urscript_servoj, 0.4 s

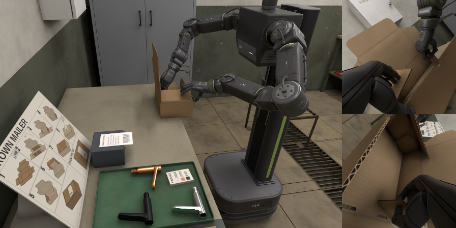R joints 71 47 -101 111 33 -40 16, 508 -106 843, 39 -18 -90, 41 91 0, 0, tips 12 30 89, 16 42 91, 6 38 51, -8 35 47, -18 35 43. L joints 38 60 -80 135 -20 -46 80, 420 88 893, 44 -29 -85, -74 41 -53, 60, tips 13 -4 105, 17 -77 106, 3 -75 105, -10 -73 102, -23 -74 92. Torso joints 725. Base. Camera 704 1084 1398, -17 -85 -51, -98 18 2
servoj([1.2434, 0.8187, -1.7570, 1.9398, 0.5711, -0.6917, 0.2761]) # right
rq_move(255) # right
set_thumb([0.012, 0.030, 0.089]) # right
set_index([0.016, 0.042, 0.091]) # right
set_middle([0.006, 0.038, 0.051]) # right
set_ring([-0.008, 0.035, 0.047]) # right
set_little([-0.018, 0.035, 0.043]) # right
servoj([0.6651, 1.0426, -1.4000, 2.3532, -0.3485, -0.7942, 1.3986]) # left
rq_move(65) # left
set_thumb([0.013, -0.004, 0.105]) # left
set_index([0.017, -0.077, 0.106]) # left
set_middle([0.003, -0.075, 0.105]) # left
set_ring([-0.010, -0.073, 0.102]) # left
set_little([-0.023, -0.074, 0.092]) # left
set_torso([0.725])
set_base([0.000, 0.000, 0.0000])

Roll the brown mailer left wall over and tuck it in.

servoj([1.2278, 0.8119, -1.7627, 1.9175, 0.5623, -0.6758, 0.2765]) # right
set_thumb([0.017, 0.048, 0.079]) # right
set_index([0.019, 0.027, 0.079]) # right
set_middle([0.006, 0.038, 0.053]) # right
set_ring([-0.008, 0.035, 0.048]) # right
servoj([0.6857, 1.0326, -1.4069, 2.3484, -0.3052, -0.8082, 1.3766]) # left
rq_move(122) # left
set_thumb([0.013, -0.010, 0.105]) # left
set_index([0.018, -0.072, 0.106]) # left
set_middle([0.003, -0.073, 0.105]) # left
set_ring([-0.010, -0.071, 0.102]) # left
set_little([-0.023, -0.072, 0.092]) # left
set_torso([0.724])
set_base([0.000, 0.000, 0.0001])
